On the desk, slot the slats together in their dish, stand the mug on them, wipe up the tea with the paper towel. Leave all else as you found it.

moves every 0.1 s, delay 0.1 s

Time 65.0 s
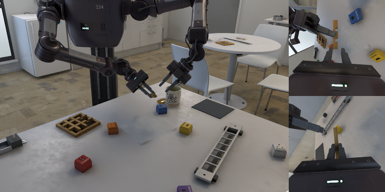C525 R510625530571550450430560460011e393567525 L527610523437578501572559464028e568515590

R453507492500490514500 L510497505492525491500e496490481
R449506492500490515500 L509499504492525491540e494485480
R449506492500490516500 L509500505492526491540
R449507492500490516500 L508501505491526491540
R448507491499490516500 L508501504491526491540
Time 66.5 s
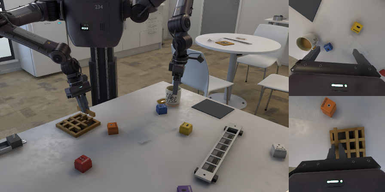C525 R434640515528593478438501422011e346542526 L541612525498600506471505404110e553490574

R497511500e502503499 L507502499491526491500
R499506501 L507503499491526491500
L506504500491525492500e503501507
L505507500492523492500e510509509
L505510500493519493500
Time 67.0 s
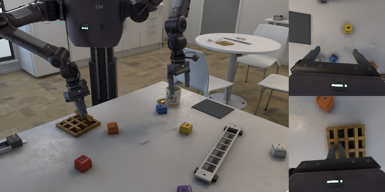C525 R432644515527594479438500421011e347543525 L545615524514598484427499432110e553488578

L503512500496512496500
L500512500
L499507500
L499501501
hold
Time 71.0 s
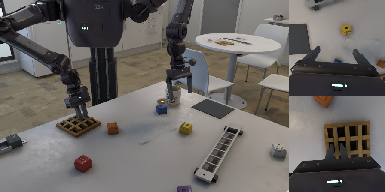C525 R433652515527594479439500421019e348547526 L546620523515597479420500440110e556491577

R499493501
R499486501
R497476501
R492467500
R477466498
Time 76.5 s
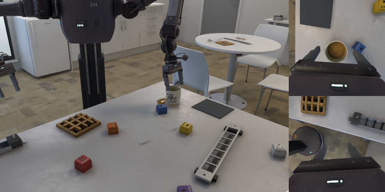C525 R355615510531594485456500410070e297535584 L544633566519597483433500426110e549502617

L500526501
L500520501
L499515501
L499510501
L500505501
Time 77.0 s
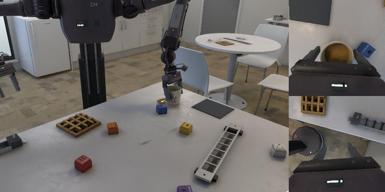C525 R355615510531594485456500410070e297535584 L544644567519597483433500426110e553513615

hold
hold
L500499501500500500460
L500499501500500500460
L500499501500500500460
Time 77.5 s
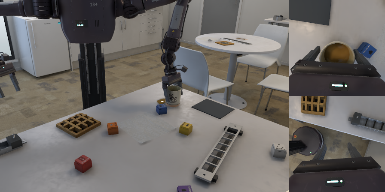C525 R355615510531594485456500410070e297535584 L544644567519597483433500426110e553514615

hold
hold
L500499501500500500460
L500499501500500500460
L500499501500500500490
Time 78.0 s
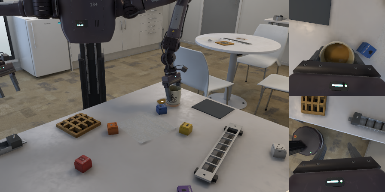C525 R355615510531594485456500410070e297535584 L544644567519597483433500426083e553514615

L500499501500500500490
L500499501500500500490
hold
hold
hold
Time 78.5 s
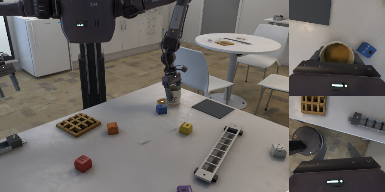C525 R355615510531594485456500410070e297535584 L544644567519597483433500426083e553514615

hold
hold
hold
hold
L501499501
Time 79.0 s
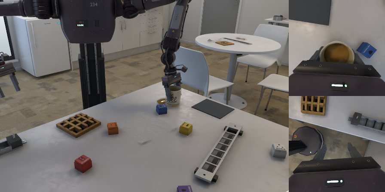C525 R355615510531594485456500410070e297535584 L544644567519597483433500426083e553514615

hold
hold
hold
Le502505507
Le505514520
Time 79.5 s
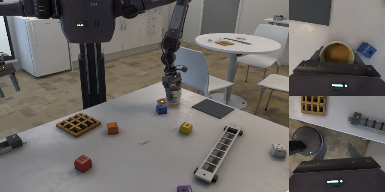C525 R355615510531594485456500410070e297535584 L545644567519597483433500426083e553515617

Le505521525
Le504522525
Le503524523
Le502522520
Le500517515
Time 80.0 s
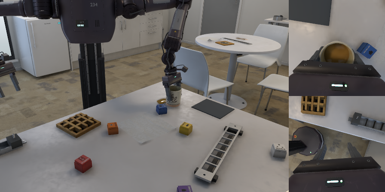C525 R355615510531594485456500410070e297534583 L545644566519597483433500426083e555525629

Le499513512
L499499501e500512508
Le500509506
L499499501
Le500507504
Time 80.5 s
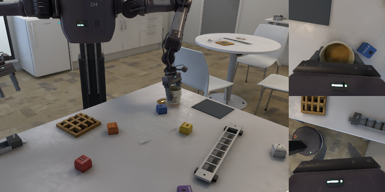C525 R355615510531594485456500410070e297534583 L545644566519597483433500426083e555530633

hold
hold
Le501505503
hold
hold
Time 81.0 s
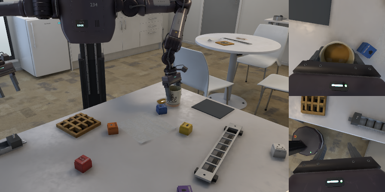C525 R355615510531594485456500410070e297535584 L545644566519597483433500426083e555532635

Le500503503
hold
hold
hold
hold
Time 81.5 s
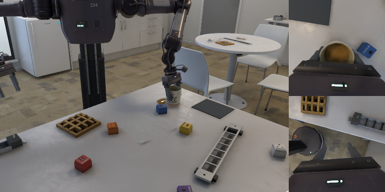C525 R355615510531594485456500410070e297535584 L545644567519597483433500426083e555532635

Le500502501
hold
Le500502501
Le500502500
Le500502500
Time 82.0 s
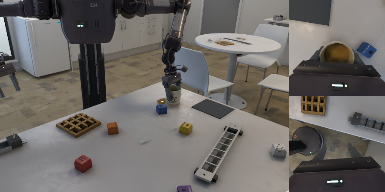C525 R355615510531594485456500410070e297535584 L545644567519597483433500426083e555533636

hold
Le500501500
Le500501500
hold
hold
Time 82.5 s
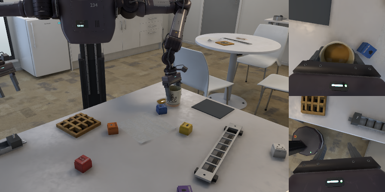C525 R355615510531594485456500410070e297535584 L545644567519597483433500426083e555533636

L500494500e500499501
L500489500e500497505
L500479501
L498470500e498494512
L491463498500502499500
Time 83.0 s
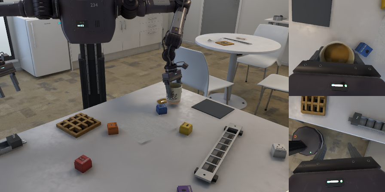C525 R355615510531594485456500410070e297535584 L545636567519597483433500426083e554531639

L482461491500505500500e500502504
L470469486500507500500e503510490
L461480479500509500500e506514472
L456490477500511500500e507512459
Re500497498 L454495476500512500500e504500450
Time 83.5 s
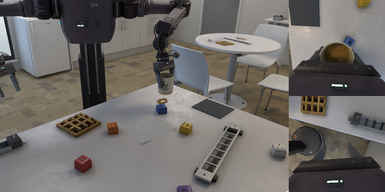C525 R355615510531594485456500410070e297535583 L528623558516597480423500436083e555535630

L453497477500512500500e500495443
L451497476499513499500e496496439
L453496477499512499500e492497442
L454497478500511501500e487498446
Re499498498 L455497478500511501500
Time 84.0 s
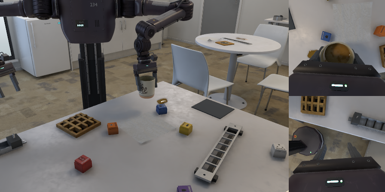C525 R355615510531594485456500410070e297536584 L502623545512597477411500455083e552534600

L455498478500511500500
L454498478500511500500
L454498478500511501500e471492454
L454497478499512501500e469489458
L455496479499512500500
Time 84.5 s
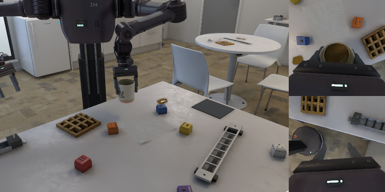C525 R355616510531594485456500410070e297535584 L477623531506597475403500475083e537531573

L455497479500511500500
L456497479500511500500
L456497479500511500500
L455498479500511501500
L456498479499511501500
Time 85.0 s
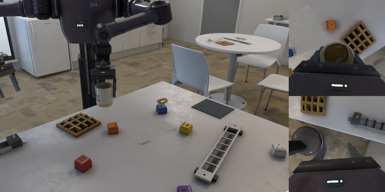C525 R355616510531594485456500410070e297535584 L452623519501597475400500496083e518533557

Re500499497 L456498479499511500500e461499482
L457501479500511500500e459499483
L459505481500511500500
L470511486499508500500
L481515491499505501500
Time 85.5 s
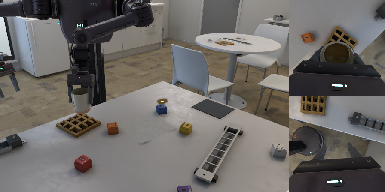C525 R354616510531594485456500410070e297535584 L429627507496597474401500516083e497534549

L493514497
L500510501
L502504502500500500500
hold
hold
